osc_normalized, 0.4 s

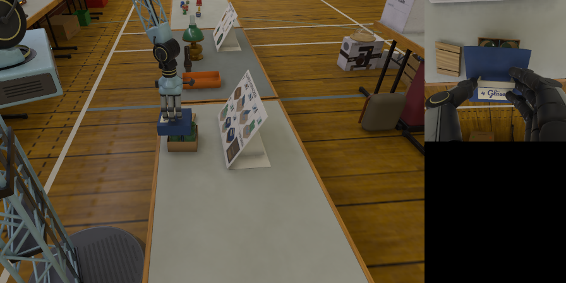R 567 169 178, 1 -1 -100, -46 -89 0, 74, tips 0 -48 176, 30 35 177, 0 49 179, -30 35 178. Base. Camera 208 -919 893, 35 70 -62, 89 -46 -1

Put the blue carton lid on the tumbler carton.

[0.075, -0.116, -0.122, 0.013, -0.107, -0.006, 0.22, 0.000, -0.014, 0.003, 0.000, 0.000, 0.000, 0.000, 0.014, 0.006, 0.000, 0.007, 0.000, 0.000, 0.000, 0.000]
